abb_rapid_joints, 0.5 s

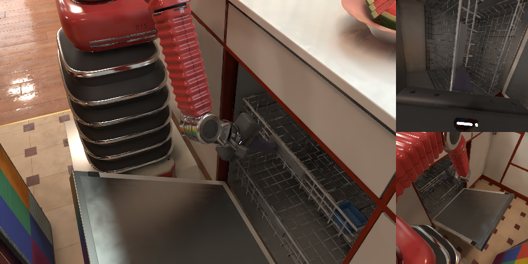R joints -10 78 77 82 54 -59, 616 332 556, 0 82 -58, 0 -58 -82, 0. Camera 1161 -127 1242, -68 29 -68, 39 92 0
MoveAbsJ [-10.4,78.3,76.6,82.3,54.1,-58.9], vmax, fine, tool0;
g_MoveTo 0.0;

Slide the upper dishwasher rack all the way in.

MoveAbsJ [-8.4,78.2,77.4,81.1,54.9,-59.9], vmax, fine, tool0;
